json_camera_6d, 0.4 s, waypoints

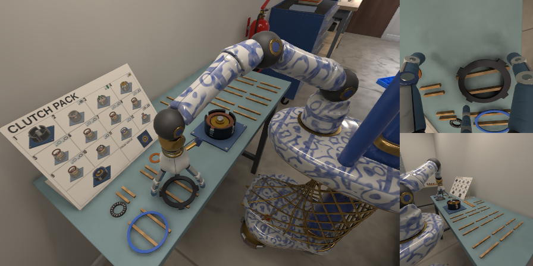R -75 143 679, -1 65 76, 17 75 -64, 142, tips 0 -88 143, 76 43 143, -76 44 144. Base. Camera 604, 0 -72 -69
{"arm": {"position": [-0.075, 0.143, 0.679], "rotation": [0.985, -0.123, 0.121, 0.172, 0.748, -0.641], "gripper": 0.142, "thumb": [0.000, -0.088, 0.143], "index": [0.076, 0.043, 0.143], "middle": [-0.076, 0.044, 0.144]}, "base": [0.000, 0.000, 0.000]}

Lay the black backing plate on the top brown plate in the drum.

{"arm": {"position": [-0.075, 0.150, 0.685], "rotation": [0.985, -0.121, 0.122, 0.172, 0.748, -0.641], "gripper": 0.142, "thumb": [0.000, -0.088, 0.143], "index": [0.076, 0.044, 0.143], "middle": [-0.076, 0.043, 0.144]}, "base": [0.000, 0.000, 0.000]}
